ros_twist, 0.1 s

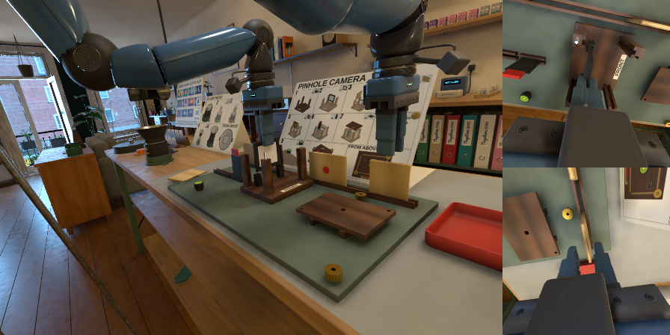R 610 -169 121, 0 0 -100, 100 0 0, 24. L 520 78 133, 0 0 -100, 0 -100 0, 3. Base. Camera 147 -376 240, 55 78 -28, 79 -60 -11

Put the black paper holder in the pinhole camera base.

right_twist: {linear: {x: 0.000, y: 0.000, z: 0.000}, angular: {x: 0.00, y: 0.00, z: 0.00}}
right_gripper: {position: 0.024}
left_twist: {linear: {x: -0.006, y: -0.006, z: -0.014}, angular: {x: 0.00, y: 0.00, z: 0.00}}
left_gripper: {position: 0.000}
cmd_vel: {linear: {x: 0.000, y: 0.000}, angular: {z: 0.00}}
